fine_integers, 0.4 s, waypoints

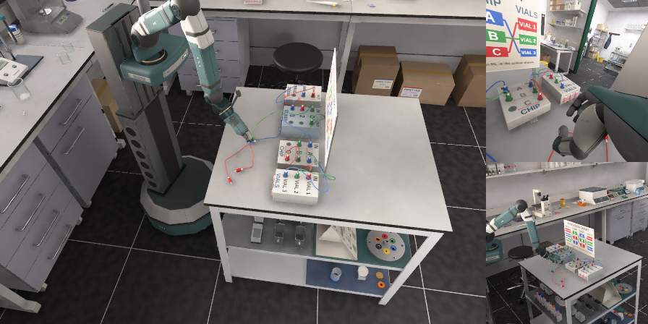R 569 -94 126, 36 32 -88, 69 -72 2, 12, tips 18 27 106, 18 66 108, 6 43 75. Base. Camera 1007 -1030 1173, -30 58 -76, 91 41 -5
56888,-9429,12603,-26796,-10862,-6976,1241,1763,2742,10605,1762,6624,10771,566,4342,7458,0,0,0

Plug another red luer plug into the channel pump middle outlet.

54701,-19085,6506,-28039,-9982,-5383,1240,1756,2764,10603,1756,6586,10766,608,4352,7436,2,0,4
